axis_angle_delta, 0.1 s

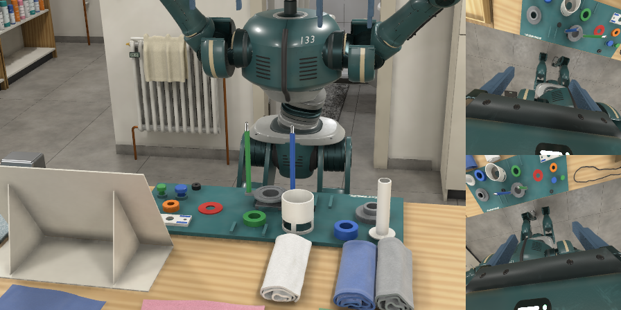R 321 -148 516, 0 0 -100, 0 -100 0, 110. L 306 176 471, 0 0 -100, 0 -100 0, 110. Base. Camera 2062 303 886, -89 -22 -40, -22 98 -4

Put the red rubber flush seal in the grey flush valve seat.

right position: 0.0 0.0 -0.5
left position: 0.1 0.0 -0.5
base: 0.0 0.0 0.0
